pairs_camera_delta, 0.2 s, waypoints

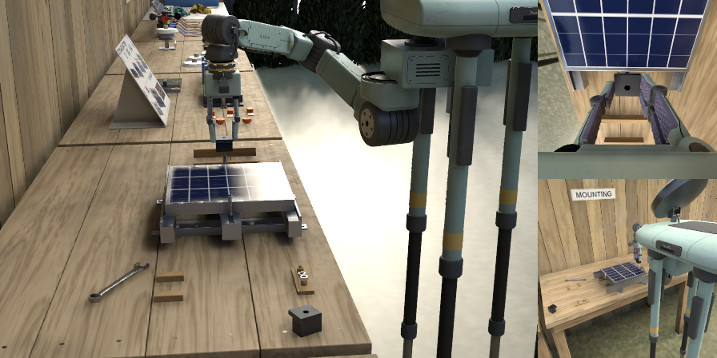R -108 -111 1804, 1 95 30, -99 4 -9, 39. Base. Camera 599, -1 -95 -31

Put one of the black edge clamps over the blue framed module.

position x=+2 y=+10 z=+5 rotation rx=+0.0 ry=-0.8 rz=-0.4 grip=-39 | base forward=+0 left=+0 turn_left=+0.0
